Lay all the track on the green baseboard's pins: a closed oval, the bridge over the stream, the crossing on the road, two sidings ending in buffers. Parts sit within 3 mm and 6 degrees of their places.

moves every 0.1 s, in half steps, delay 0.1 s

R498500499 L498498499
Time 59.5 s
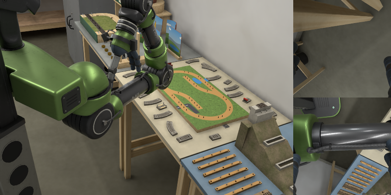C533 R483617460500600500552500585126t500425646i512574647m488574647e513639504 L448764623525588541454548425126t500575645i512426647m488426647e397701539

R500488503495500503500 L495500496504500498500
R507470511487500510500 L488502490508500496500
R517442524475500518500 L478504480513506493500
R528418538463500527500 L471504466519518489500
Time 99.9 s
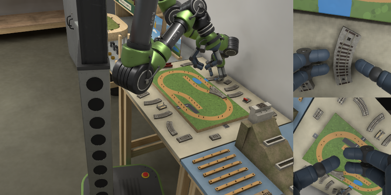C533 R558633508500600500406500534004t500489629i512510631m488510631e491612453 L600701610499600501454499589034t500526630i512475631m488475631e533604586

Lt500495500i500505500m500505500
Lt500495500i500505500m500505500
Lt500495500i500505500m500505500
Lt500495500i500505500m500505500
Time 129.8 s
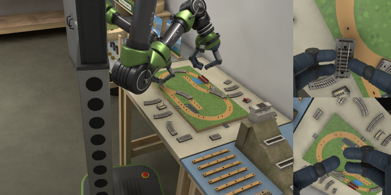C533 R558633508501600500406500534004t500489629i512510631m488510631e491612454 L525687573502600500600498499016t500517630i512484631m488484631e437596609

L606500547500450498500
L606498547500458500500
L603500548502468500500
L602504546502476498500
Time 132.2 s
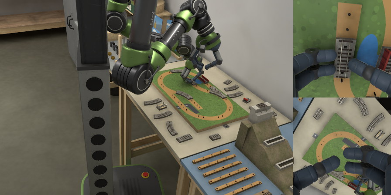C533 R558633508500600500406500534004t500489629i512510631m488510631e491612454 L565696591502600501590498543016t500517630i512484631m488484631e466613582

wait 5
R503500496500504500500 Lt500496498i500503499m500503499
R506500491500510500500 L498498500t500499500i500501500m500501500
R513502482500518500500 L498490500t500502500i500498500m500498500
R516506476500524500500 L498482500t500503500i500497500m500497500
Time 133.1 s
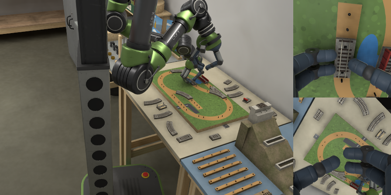C533 R559633507500600500407500537004t500489629i512510631m488510631e491612454 L565696591502600501590498543016t500517630i512484631m488484631e466613582

R523516472498530500500 L498468500t500505500i500495500m500495500
R526528468498534500500 L496454501500498500500t500505500i500495500m500495500
R528550464498538498500 L476436508500486500500
R528572464500538498500 L451422516500470500500
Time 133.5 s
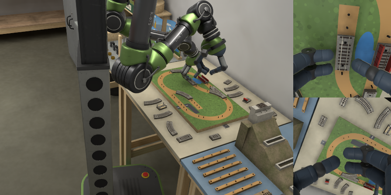C533 R563636502500600500415500553004t500489629i512510631m488510631e490612457 L565690591502600501590498543026t500522630i512479631m488480631e465612582

R528598464498538498500 L412420527500444502500
R526618464498538500500 L384426537500426502500
R526638464498538500500 L369438544498414502500
R528650464500538498500 L371450545500416502500
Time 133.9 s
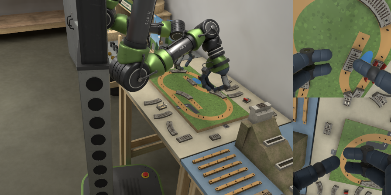C533 R569654496500600499430501572004t500489629i512510631m488510631e488612459 L550677596501600501571499570028t500523630i512478631m488478631e453609582

R528654464500538498500 L394466537500430502500
R528646464498538498500 L422478527502448502500
R526618466498534498500 L457490515500470502500
R525586472498528498500 L481496507500486502500
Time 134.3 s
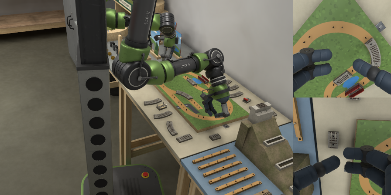C533 R574680490500600499449501586004t500489629i512510631m488510631e489613463 L532671602501600500538499593028t500523630i512478631m488478631e441602579

R518550479500522498500
R513524486500516498500 L498500500
hold
hold
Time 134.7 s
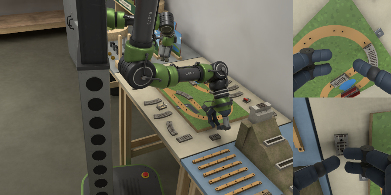C533 R577689486501600499460502592004t500489629i512510631m488510631e493614467 L531671602500600500534500594028t500523630i512478631m488478631e440602578

hold
hold
R500500500 L500500500
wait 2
R500500500 L500500500
hold
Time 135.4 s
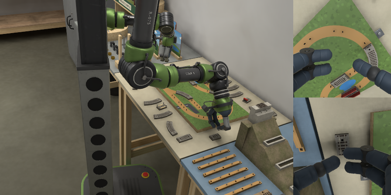C533 R577689486501600498461502592004t500489629i512510631m488510631e494614467 L531671602500600500535500594028t500523630i512478631m488478631e440602578

hold
R500502500
R500506500500500502500
R500512500
R498514500
R498514500
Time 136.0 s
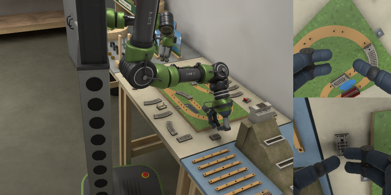C533 R577690486501600498461502592004t500489629i512510631m488510631e494614467 L531671602500600500535500594028t500523630i512478631m488478631e440602578

R498512500
R500512500
R500514500
R500514500
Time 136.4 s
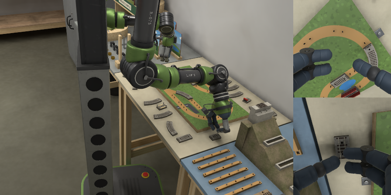C533 R577692486500600498461502592004t500489629i512510631m488510631e495614468 L531671602500600500535500594028t500523630i512478631m488478631e440602578

R498514500
R498512500
R498512500
R500514500
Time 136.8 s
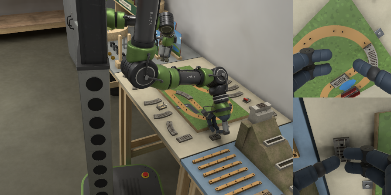C533 R577695486500600498461502592004t500489629i512510631m488510631e495615468 L531671602500600500535500594028t500523630i512478631m488478631e440602578

R500514500
R500514500
R500512500
R498514500
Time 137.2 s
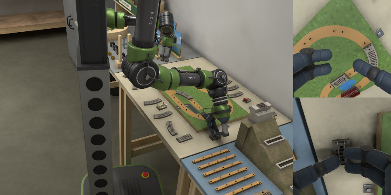C533 R577698486500600498461502592004t500489629i512510631m488510631e496615468 L531671602500600500535500594028t500523630i512478631m488478631e440602578

R500512500
R498514500
R500514500
R498514500
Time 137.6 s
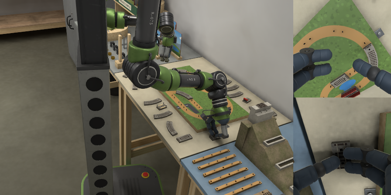C533 R577700486500600498461502592004t500489629i512510631m488510631e497615469 L531671602500600500535500594028t500523630i512478631m488478631e440602578

R498498500t500499501
hold
Rt500498502
hold
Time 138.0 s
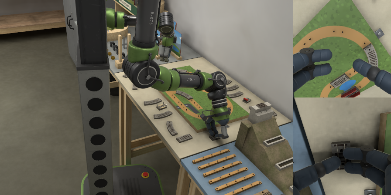C533 R577700486501600498461502592004t500489629i512510631m488510631e497615469 L531671602500600500535500594028t500523630i512478631m488478631e440602578

hold
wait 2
R498502498
R501502496
R503502492
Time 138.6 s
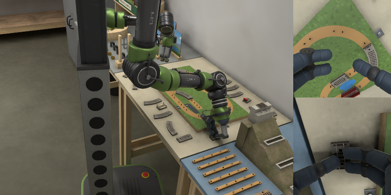C533 R577700486501600498461502592005t500488629i512510631m488510631e497615469 L531671602500600500535500594028t500523630i512478631m488478631e440602578

R506502487
R507502483
R507502483
R504502487
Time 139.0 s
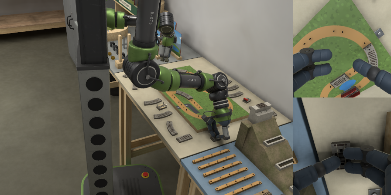C533 R578700484500600498461502592004t500489629i512510631m488510631e497615469 L531671602500600500535500594028t500523630i512478631m488478631e440602578

Rt500498502
hold
hold
R500492498t500493502i500504500m500504500
R500484498t500483501i500513500m500513500
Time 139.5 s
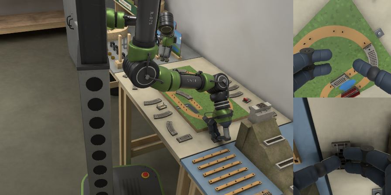C533 R579700483500600498461502592004t500489629i512510631m488510631e497615469 L531671602500600500535500594028t500523630i512478631m488478631e440602578

R500476498t500478500i500516500m500516500
R498474500t500488499
R498476502t500496499
R497484504t500502499
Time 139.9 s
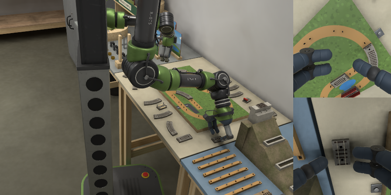C533 R579697482500600498461502592037t500470630i512524631m488524631e496615469 L531671602500600500535500594028t500523630i512478631m488478631e440602578

R499490504498498498500
R497496504t500501500
hold
hold
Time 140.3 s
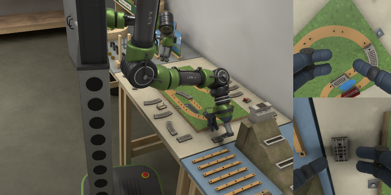C533 R578695483501600498460503592038t500472629i512527631m488527631e495614468 L531671602500600500535500594028t500523630i512478631m488478631e440602578

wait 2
R500500498502502500500
R501500496
R501504494502502502500
R501508496
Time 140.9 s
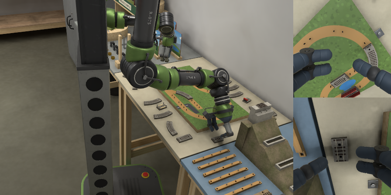C533 R578695483501600498460502592038t500472630i512527631m488527631e495614468 L531671602500600500535500594028t500523630i512478631m488478631e440602578

R500512498
R500514500
R500512500
R500512500
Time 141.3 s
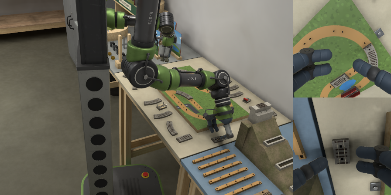C533 R579697482500600498461502592038t500472630i512527631m488527631e496615469 L531671602500600500535500594028t500523630i512478631m488478631e440602578

R498512500
R498514500
R498512500
R500512500
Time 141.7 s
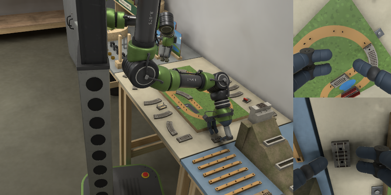C533 R578699482500600498461502592038t500472630i512527631m488527631e496615469 L531671602500600500535500594028t500523630i512478631m488478631e440602578

R500512500
R500512500
R498512500
R498512500
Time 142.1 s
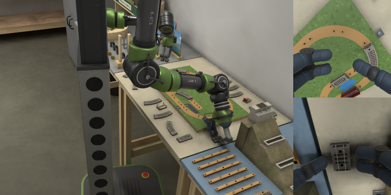C533 R579701483500600498461502592038t500472630i512527631m488527631e497615469 L531671602500600500535500594028t500523630i512478631m488478631e440602578

R498514500
R498500500
hold
hold
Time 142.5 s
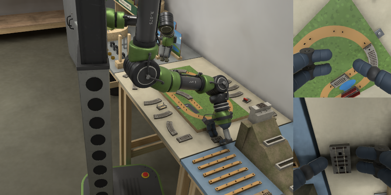C533 R579702482501600498461502592038t500472629i512527630m488527630e498615469 L531671602500600500535500594028t500523630i512478631m488478631e440602578

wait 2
R500500500
hold
R500496500
R500490500
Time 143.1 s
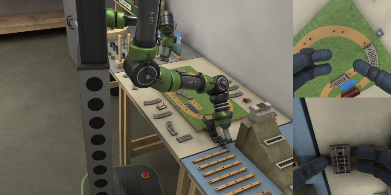C533 R578702482500600498461502592038t500472629i512527631m488527631e497615469 L531671602500600500535500594028t500523630i512478631m488478631e440602578

R500490500
hold
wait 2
Rt500505500i500495500m500495500
hold
